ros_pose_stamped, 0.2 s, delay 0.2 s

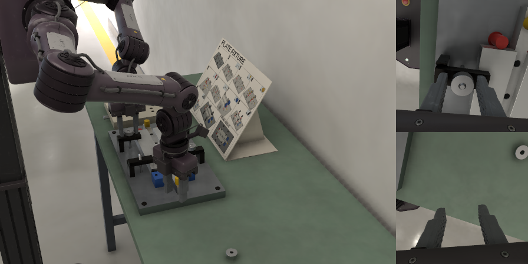R 302 -410 166, 0 0 -100, 44 -90 0, 42. L 283 56 91, 0 1 -100, 100 5 0, 38. Base. Camera 3 -1433 963, 28 82 -50, 94 -33 0
right_pose: {position: {x: 0.3020, y: -0.4100, z: 0.1665}, orientation: {x: -0.975, y: -0.224, z: -0.001, w: 0.002}}
right_gripper: {position: 0.0423}
left_pose: {position: {x: 0.2831, y: 0.0564, z: 0.0910}, orientation: {x: -0.688, y: -0.725, z: -0.002, w: 0.002}}
left_gripper: {position: 0.0379}
base: {forward: 0.0000, left: 0.0000, turn_left: 0.000}

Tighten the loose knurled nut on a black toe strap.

right_pose: {position: {x: 0.3020, y: -0.4099, z: 0.1664}, orientation: {x: -0.975, y: -0.224, z: -0.001, w: 0.002}}
left_pose: {position: {x: 0.2833, y: 0.0563, z: 0.0914}, orientation: {x: -0.486, y: -0.874, z: 0.000, w: 0.002}}
left_gripper: {position: 0.0000}
base: {forward: 0.0001, left: 0.0000, turn_left: 0.000}
